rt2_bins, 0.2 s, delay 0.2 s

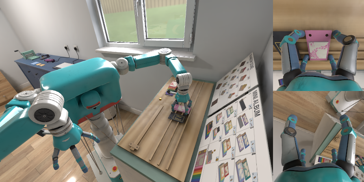R 456 -163 208, -1 -1 -100, 0 100 -1, 126, tips 0 -73 123, 72 0 123, 0 72 123, -72 0 123. L 445 440 22, 0 0 -100, -90 43 0, 93, tips 0 54 123, 53 0 124, 0 -53 123, -53 0 123. Base. Camera 814 -109 611, -70 44 -56, 60 79 -13

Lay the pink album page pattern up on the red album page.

0 128 128 128 128 128 128 0 128 128 128 128 128 128 128 128 128 128 128 128 126 127 128 127 131 128 57 128 128 128 128 128 128 128 128 128 128 128 128 128 128 128
